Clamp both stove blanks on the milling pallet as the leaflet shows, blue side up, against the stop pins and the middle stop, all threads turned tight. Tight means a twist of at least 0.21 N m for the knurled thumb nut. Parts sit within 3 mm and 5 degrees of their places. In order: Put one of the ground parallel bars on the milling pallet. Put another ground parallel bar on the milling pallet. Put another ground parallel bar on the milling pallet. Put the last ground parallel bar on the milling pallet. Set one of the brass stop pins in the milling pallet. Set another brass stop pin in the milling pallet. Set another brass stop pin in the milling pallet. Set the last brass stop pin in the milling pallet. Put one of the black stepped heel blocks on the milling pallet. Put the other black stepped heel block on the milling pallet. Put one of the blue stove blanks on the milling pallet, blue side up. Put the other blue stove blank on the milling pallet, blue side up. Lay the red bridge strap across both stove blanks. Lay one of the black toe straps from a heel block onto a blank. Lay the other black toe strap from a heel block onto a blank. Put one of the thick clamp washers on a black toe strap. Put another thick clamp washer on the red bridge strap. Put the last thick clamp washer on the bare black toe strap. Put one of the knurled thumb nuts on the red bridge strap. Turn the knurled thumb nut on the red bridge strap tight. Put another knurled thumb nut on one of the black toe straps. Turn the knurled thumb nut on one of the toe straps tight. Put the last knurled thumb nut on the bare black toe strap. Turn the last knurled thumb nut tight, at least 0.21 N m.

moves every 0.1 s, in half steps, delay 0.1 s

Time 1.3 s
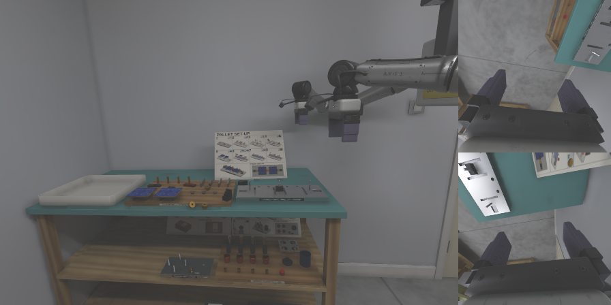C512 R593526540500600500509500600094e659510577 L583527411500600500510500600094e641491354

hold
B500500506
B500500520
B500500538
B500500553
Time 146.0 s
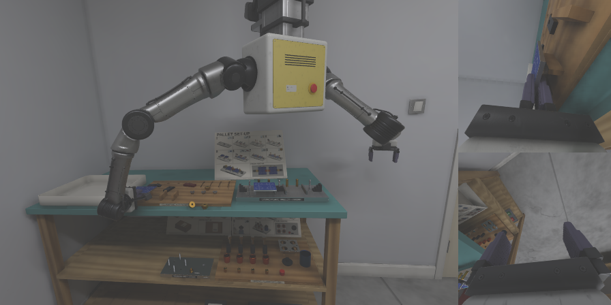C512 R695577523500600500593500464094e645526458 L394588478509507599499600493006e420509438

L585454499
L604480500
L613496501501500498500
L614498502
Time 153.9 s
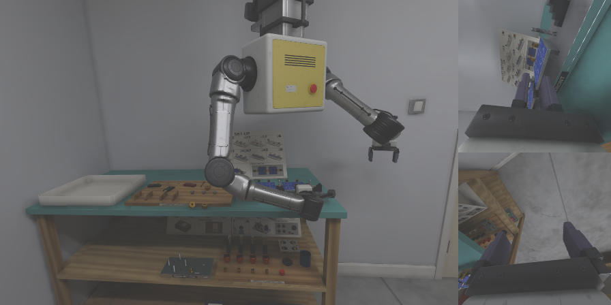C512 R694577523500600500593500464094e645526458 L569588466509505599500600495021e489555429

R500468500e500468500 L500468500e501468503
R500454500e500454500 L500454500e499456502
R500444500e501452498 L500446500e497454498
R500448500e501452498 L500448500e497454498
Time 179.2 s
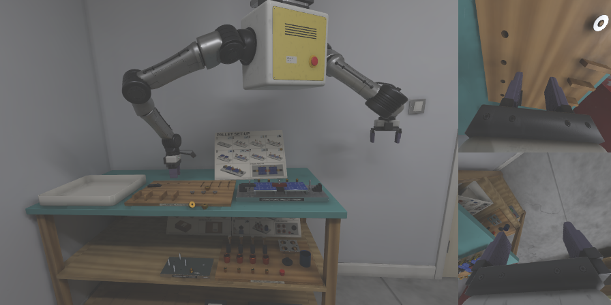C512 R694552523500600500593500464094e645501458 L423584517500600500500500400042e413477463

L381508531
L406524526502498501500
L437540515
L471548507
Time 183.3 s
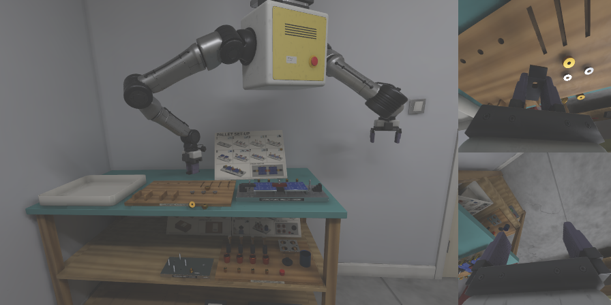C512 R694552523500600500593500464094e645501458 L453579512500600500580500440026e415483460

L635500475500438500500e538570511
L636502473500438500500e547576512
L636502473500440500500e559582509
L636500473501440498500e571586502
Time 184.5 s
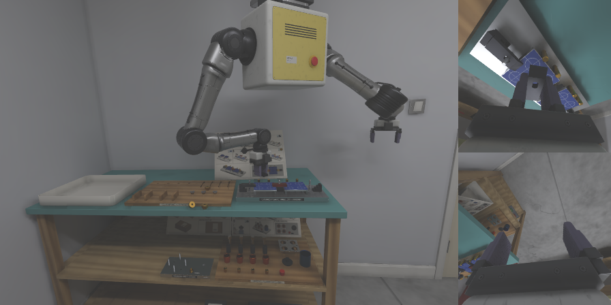C512 R694552523500600500593500464094e645501458 L537580495499600500579500562026e465531457

L634500472501440498500e639526461
L634500472500440500500e641512462
L633500474500440500500e640502464
L628498475500444500500e630492467
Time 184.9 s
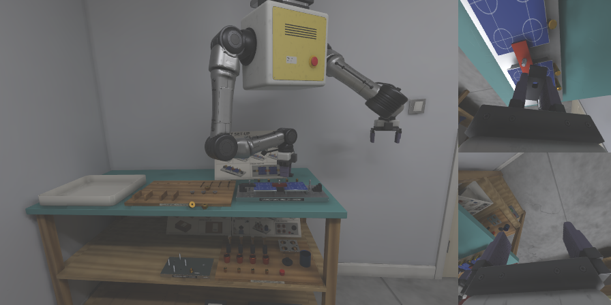C512 R694552523500600500593500464094e645501458 L565580490500600500545500589026e494536449

L609500477501450498500e612486474
L575512485501466498500
L539524492500482500500
L511520498
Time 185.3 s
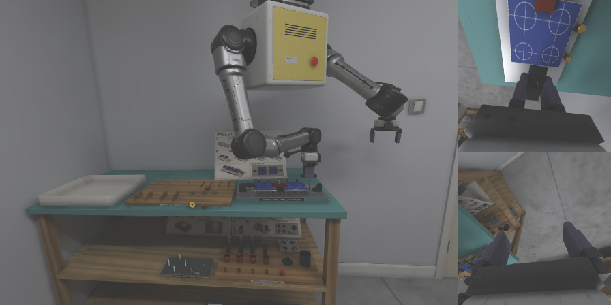C512 R695552522500600500593500464094e645501458 L587581485500600500512500599026e517534444

hold
hold
hold
L500500500
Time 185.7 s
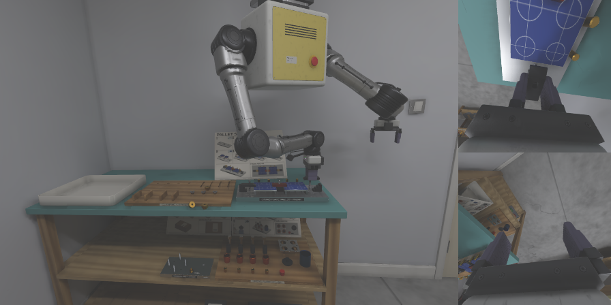C512 R694552523500600500593500464094e645501458 L589584485500600500510500600026e518534444

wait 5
L502500501501498498500
hold
L501502498
L501504498
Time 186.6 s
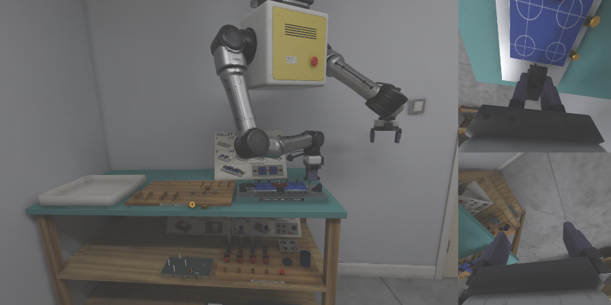C512 R694552523500600500593500464094e645501458 L589584485500600500509500600026e518534443

L500508500
L502508501
L500510500
L500510500
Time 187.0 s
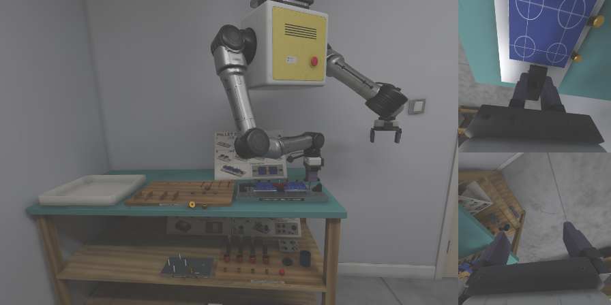C512 R694552523500600500593500464094e645501458 L589586485500600500509500600026e518534444

L500510500
L500508500
L500508500
L500510500
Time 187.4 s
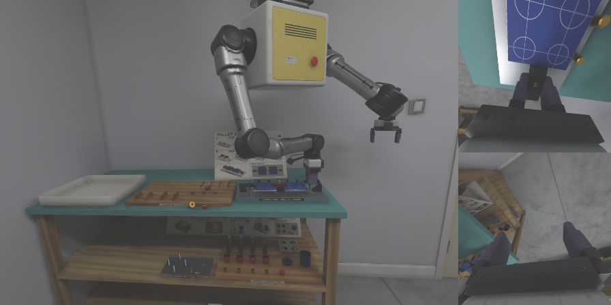C512 R694552523500600500593500464094e645501458 L589588485500600500509500600026e519534444

L500510500
L500510500
L500510500
L500510500
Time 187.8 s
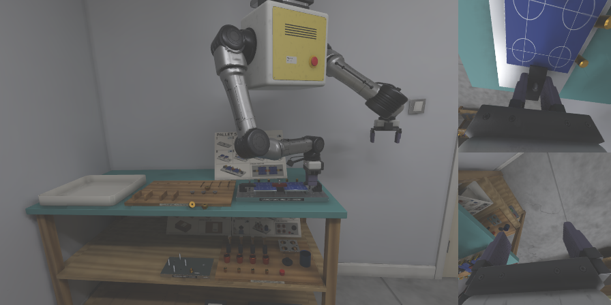C512 R694552523500600500593500464094e645501458 L589590485500600500509500600026e519534444

L502508501
L500506500
hold
hold
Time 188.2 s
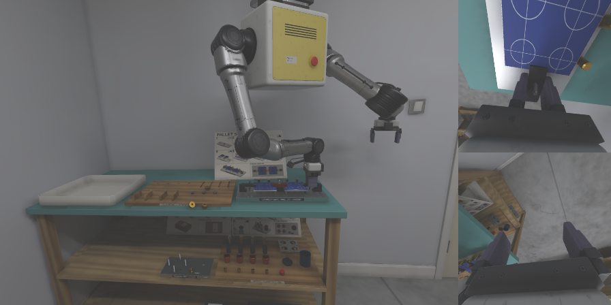C512 R694552523500600500593500464094e645501458 L589591485500600500509500600026e519534444

L500502500500500500510
L500502500500500500509
hold
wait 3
L500488500e495502504
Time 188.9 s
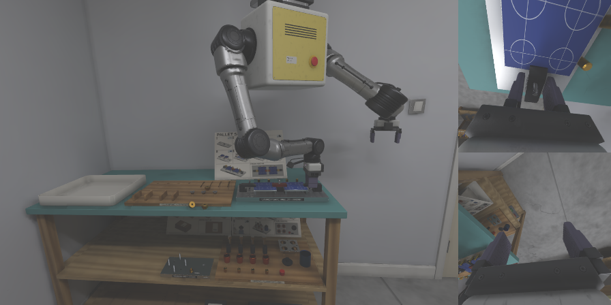C512 R694552523500600500593500464094e645501458 L589592485500600500509500600035e519534444

L500468500e494500501
L483450500500508500500e481502497
L454442500500518500500e456506494
L416452504500532500503e418512500
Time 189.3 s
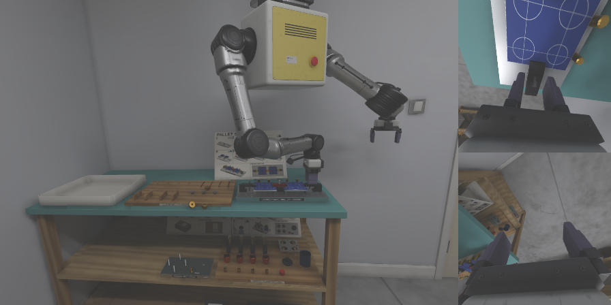C512 R695552523500600500593500464094e645501458 L588586485500600500511500599035e517534444

L385474507500546500500e385510510
L367494507499556502500e365504518
L360502507499558502500e355494523
L360504507499556502500e355484523
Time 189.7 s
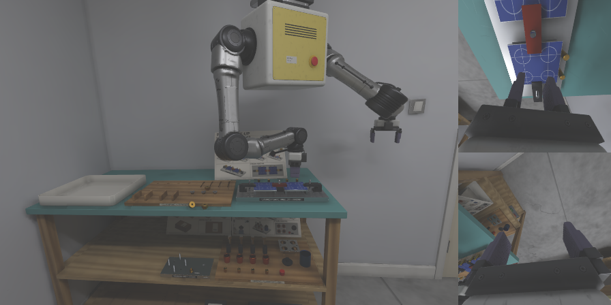C512 R694552523500600500593500464094e645501458 L567579486500600500539499592035e496536446

L359502509500556500500e353470522
L362502508500556500500e356458521
L363502507500556500500e361444520
L363502507499556502500e367434514
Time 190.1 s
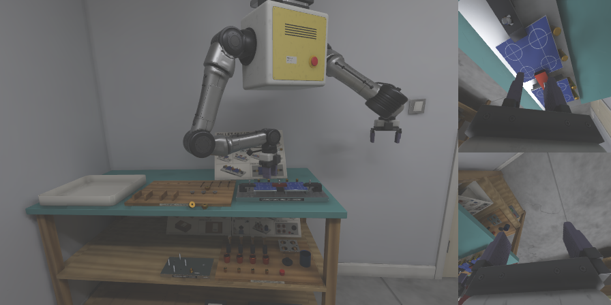C512 R694552523500600500593500464094e645501458 L539580488501600500572499570038e466530450

L361500506499556502500e375422510
L362500508500556500500e384414504
L363500507500556500500e395408499
L365502508500554500500e407406495
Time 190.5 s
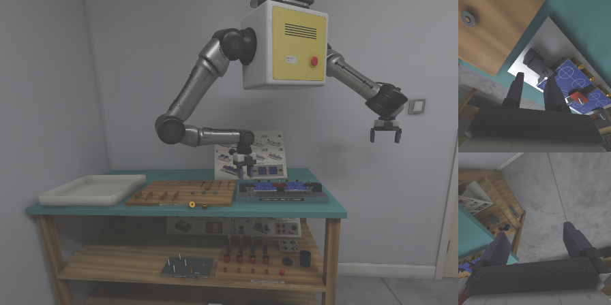C512 R694552523500600500593500464094e645501458 L511580489500600500593500536038e440515453

L367504507500554500500e421406492
L386516505500546500500
L418538503499534502500
L456552502500520500500
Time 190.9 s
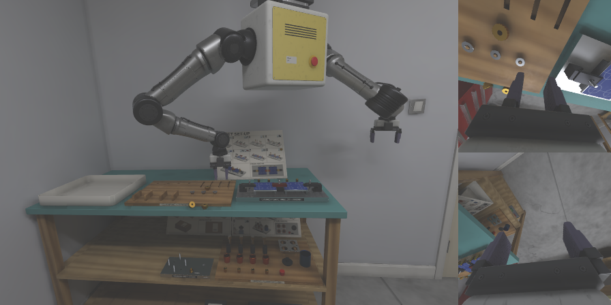C512 R694552523500600500593500464094e645501458 L484581491500600500600500500038e424497451

L481552504
L493538500
hold
hold
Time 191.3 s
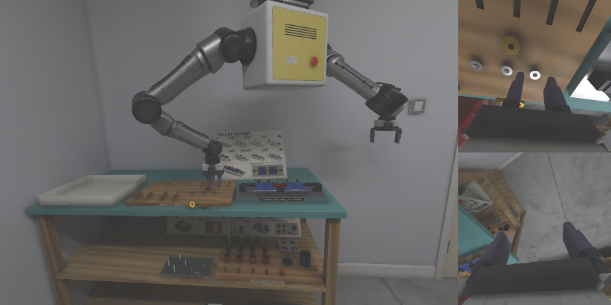C512 R694552523500600500593500464094e645501458 L478591491500600500600500491038e424497452

L500500500
hold
hold
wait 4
L500510500499500502500
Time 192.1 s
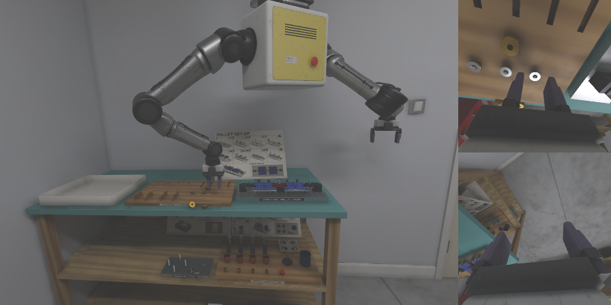C512 R694552523500600500593500464094e645501458 L478591491500600500600500491038e424497452

L501520498
L503526499
L501524498500500500462
L500518500
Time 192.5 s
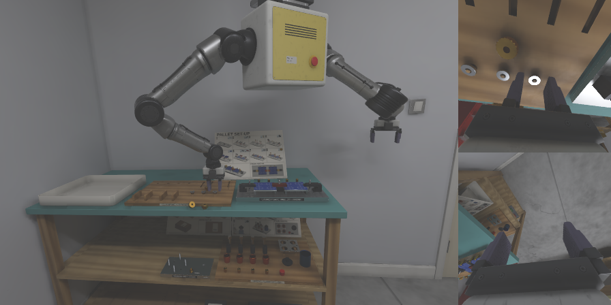C512 R694552523500600500593500464094e645501458 L478595491500600500600500491038e425499453

hold
L500502500
hold
hold
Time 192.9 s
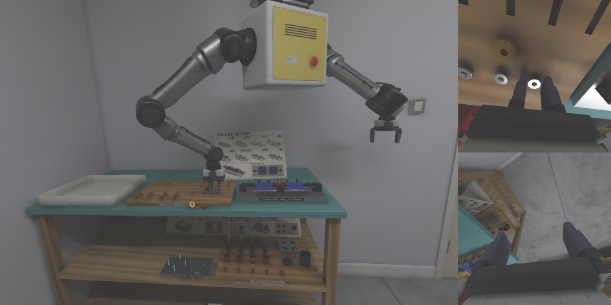C512 R694552523500600500593500464094e645501458 L478597491500600500600500491022e426501453

hold
hold
hold
L500484500
L503462499
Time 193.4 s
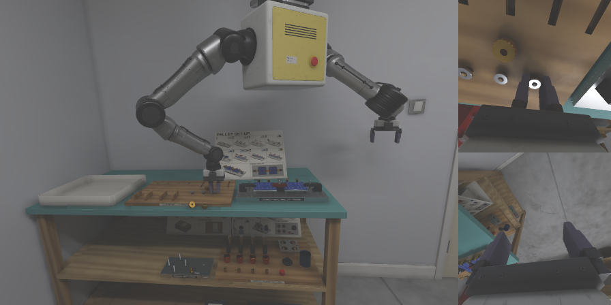C512 R694552523500600500593500464094e645501458 L478597491500600500600500491021e426501453

L519440501e487480498
L543432500
L578444502
L605464501
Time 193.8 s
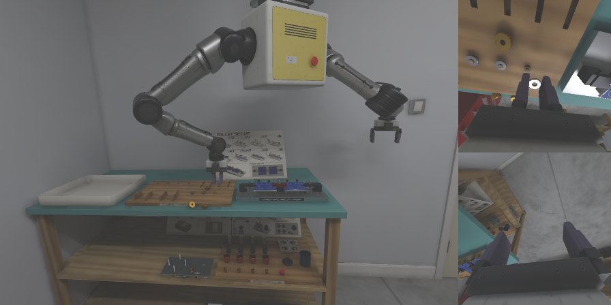C512 R694552523500600500593500464094e645501458 L484585491499600500600501491021e424498452

L623480503
L623486503e564576541
L611488503e565568539
L593492502e561556531
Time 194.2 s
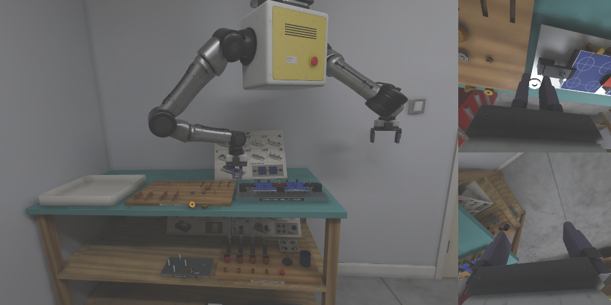C512 R694552523500600500593500464094e645501458 L508581491500600500600501491021e435511458

L562508501
L533520501
L510518499
hold
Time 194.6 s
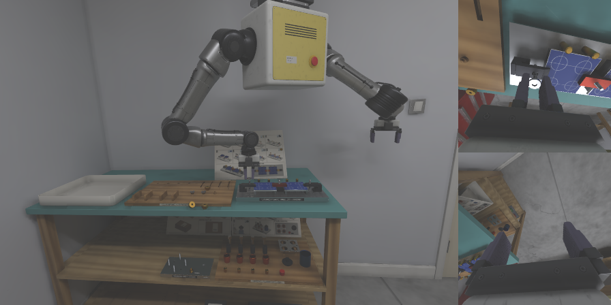C512 R694552523500600500593500464094e645501458 L519582491499600500600501491021e445519463

hold
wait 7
L501502503501500498500
L501504503
L501508503
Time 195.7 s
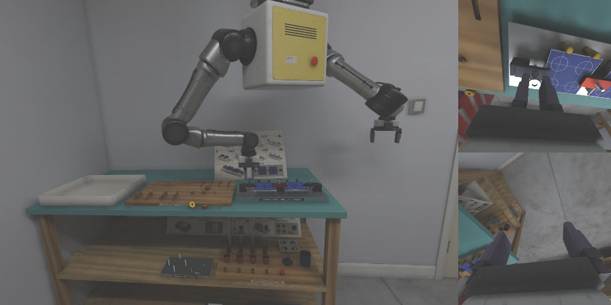C512 R694552523500600500593500464094e645501458 L519583492500600500600500491021e445520463

L500510500
L500510500
L500510500
L500512500
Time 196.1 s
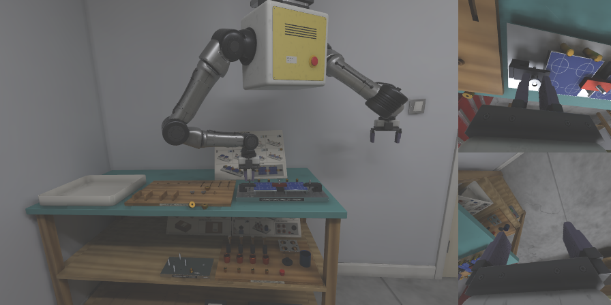C512 R694552523500600500593500464094e645501458 L519585492500600500600500491021e445520462

L500512500
L500512500
L500510500
L500510500
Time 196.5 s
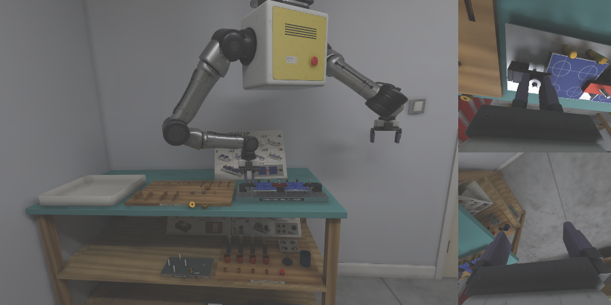C512 R694552523500600500593500464094e645501458 L519587492500600500600500491021e446520462

L500508500
hold
L500502500
hold
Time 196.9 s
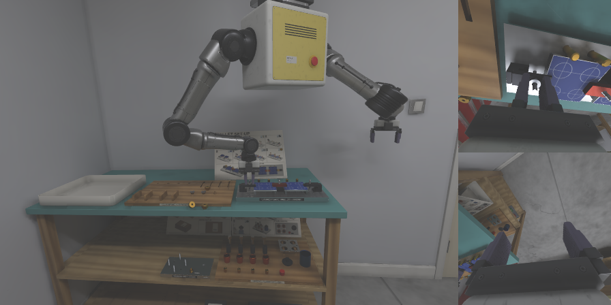C512 R694552523500600500593500464094e645501458 L519589492500600500600500491021e446520462

hold
L500502500500500500510
hold
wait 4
L500490500
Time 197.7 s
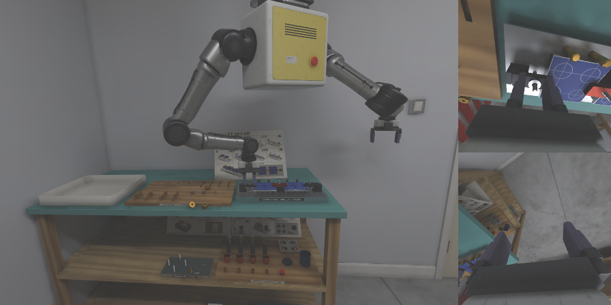C512 R694552523500600500593500464094e645501458 L519589492500600500600500491031e446521462

L500472500
L478462500
L444462501e450460493
L408474501499500502507
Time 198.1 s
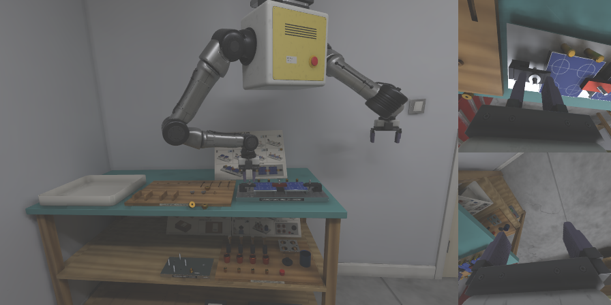C512 R695552523500600500593500464094e645501458 L518584492501600500600500491031e444519462

L385490502
L376502501498500499500
L370506500
L372506501
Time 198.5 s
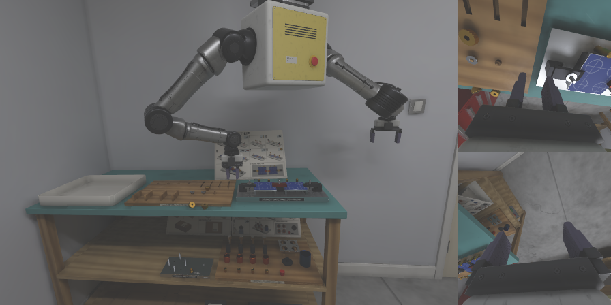C512 R694552523500600500593500464094e645501458 L497581492500600500600500491031e430505456

L375506500e452422470
L391514501e466440482
L414530502
L447544500
